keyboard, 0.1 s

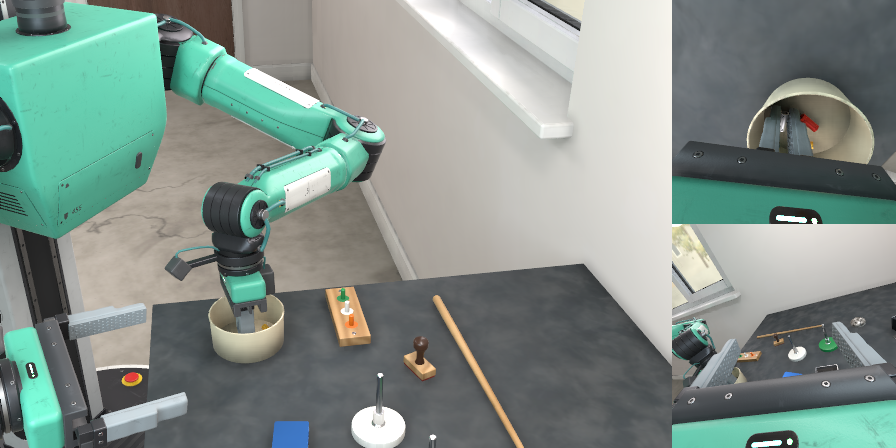R -173 464 581, 87 7 49, 47 21 -86, 110. L -132 703 921, 3 99 -11, -31 12 94, 9. Camera 725, 0 48 88, 100 0 0

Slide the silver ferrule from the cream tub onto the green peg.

L> a1 r11 w1 x9
